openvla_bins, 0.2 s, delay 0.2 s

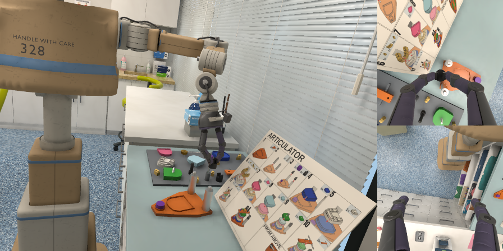R -559 -205 645, -15 94 30, 93 4 36, 126, tips 0 -74 146, 0 74 147. L 79 104 846, 10 100 1, -76 8 -64, 14, tips 0 16 145, 0 -15 146. Base. Camera 509, 15 -94 -30

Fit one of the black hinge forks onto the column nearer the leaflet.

128 128 128 128 128 128 255 128 128 128 128 128 128 126 142 126 127 135 130 1 128 128 128 128 128 128 128 128 128
